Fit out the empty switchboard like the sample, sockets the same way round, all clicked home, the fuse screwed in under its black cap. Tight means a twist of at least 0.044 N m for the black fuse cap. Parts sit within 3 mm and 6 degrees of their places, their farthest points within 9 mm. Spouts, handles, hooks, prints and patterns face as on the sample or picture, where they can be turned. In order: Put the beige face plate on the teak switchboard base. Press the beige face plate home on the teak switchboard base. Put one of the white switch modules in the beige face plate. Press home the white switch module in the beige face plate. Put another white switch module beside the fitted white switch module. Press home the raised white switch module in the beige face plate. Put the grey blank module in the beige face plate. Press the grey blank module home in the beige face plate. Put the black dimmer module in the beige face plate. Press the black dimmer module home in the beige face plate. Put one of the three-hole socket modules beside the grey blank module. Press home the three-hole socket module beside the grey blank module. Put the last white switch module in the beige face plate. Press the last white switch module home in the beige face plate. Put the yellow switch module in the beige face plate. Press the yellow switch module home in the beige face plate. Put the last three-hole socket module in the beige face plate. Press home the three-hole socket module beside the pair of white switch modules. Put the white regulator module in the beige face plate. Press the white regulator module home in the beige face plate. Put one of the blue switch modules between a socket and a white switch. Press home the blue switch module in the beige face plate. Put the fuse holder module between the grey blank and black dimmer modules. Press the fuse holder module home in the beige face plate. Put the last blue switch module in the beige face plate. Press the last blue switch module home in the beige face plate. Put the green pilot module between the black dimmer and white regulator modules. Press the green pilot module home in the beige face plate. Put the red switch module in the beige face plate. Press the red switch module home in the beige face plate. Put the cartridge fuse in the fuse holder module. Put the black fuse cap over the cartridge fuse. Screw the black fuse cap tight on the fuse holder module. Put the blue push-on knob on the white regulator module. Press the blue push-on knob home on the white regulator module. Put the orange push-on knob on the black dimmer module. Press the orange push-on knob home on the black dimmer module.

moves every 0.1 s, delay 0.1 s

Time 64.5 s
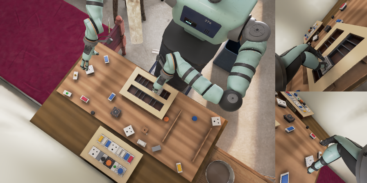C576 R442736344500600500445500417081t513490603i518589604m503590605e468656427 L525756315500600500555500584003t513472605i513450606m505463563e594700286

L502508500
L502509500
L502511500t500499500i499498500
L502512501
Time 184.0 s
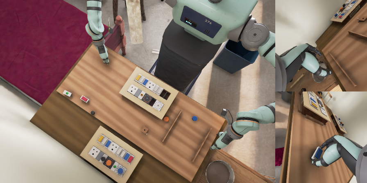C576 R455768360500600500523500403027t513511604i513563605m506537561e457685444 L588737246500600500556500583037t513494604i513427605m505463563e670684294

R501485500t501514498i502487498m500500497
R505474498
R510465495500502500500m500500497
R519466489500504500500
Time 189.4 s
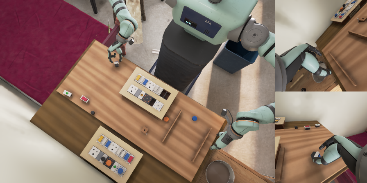C576 R470760355510579440401500484021t513516605i513562606m506537562e465724456 L588737246500600500556500583037t513494604i513427605m505463563e669684294

R501511501
R501511501
R500509501
R500506501t500504500i500496500
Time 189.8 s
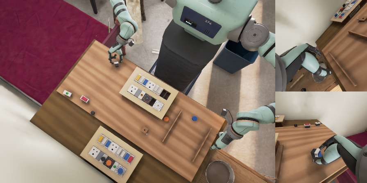C576 R470765355510579440401500484021t513516605i513562606m506537562e467728457 L588737246500600500556500583037t513494604i513427605m505463563e670684294

R500503501t500507500i500493500
R500501501i500493500
R501500501t500506500i500493500
Rt500505500i500493500
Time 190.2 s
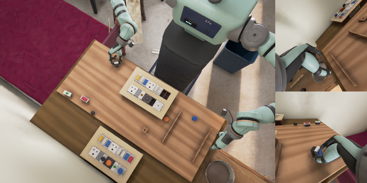C576 R469768355510579440401500484012t513522605i513556606m506537562e468729457 L588737246500600500556500583037t513494604i513427605m505463563e670684294

Rt500502499i500496499
Rt500506498i501492497m500500499
Rt501511496i502488495m500500497
Rt501513496i502488496
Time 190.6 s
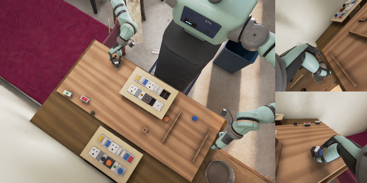C576 R470768355510579440401500484010t513522605i513553606m506537562e468729457 L588737246500600500556500583037t513494604i513427605m505463563e670684294

Rt501513496m500500497
R500497501m500500497
R500493501501500500500
R501489501502499501500
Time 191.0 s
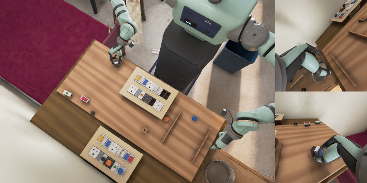C576 R470768355510579440401500484009t513523604i513553605m506537558e468729457 L588737246500600500556500583037t513494604i513427605m505463563e670684294

R501490500504497503500i502488496m500500497
R501492499508496505500
R501495499511494507500
R501497499513492508500m500500498e490493484
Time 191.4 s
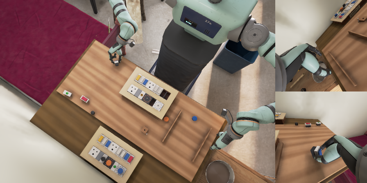C576 R470764355509584446402497480009t513524604i513553605m506537555e465727454 L588737246500600500556501583037t513494604i513427605m505463563e670684294

R501497499514491509500
R501497499515491509500
R501498499515492509500
R501498498514492509500
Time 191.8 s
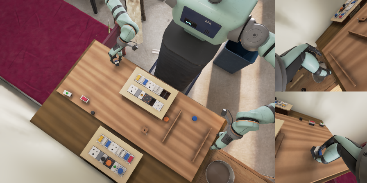C576 R470764355502594466406490466009t513523604i513553605m506537553e462725447 L588737246500600500556500583037t513494604i513427605m505463563e670684294

R502498498514491509500
R502498499515491509500
R502498499515492509500
R502499498514492509500
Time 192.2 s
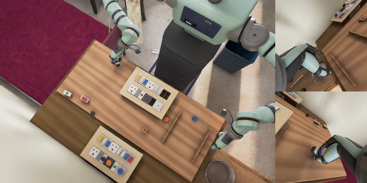C576 R470764355492599487414487452009t513523604i513553605m506537553e459726439 L588737246500600500556500583037t513494604i513427605m505463563e670684294

R502499498514491509500
R502499499514491508500
R502499499514492509500
R502499499514492509500
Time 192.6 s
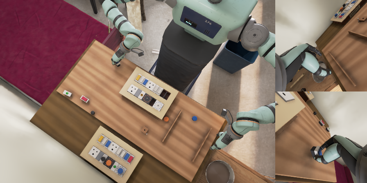C576 R470764354479597507423488438009t513523604i513553605m506537553e459727430 L588737246500600500556500583037t513494604i513427605m505463563e670684294

R502499499515492509500e498500480
R502499499515492509500
R502500499514492509500
R502501500513492508500
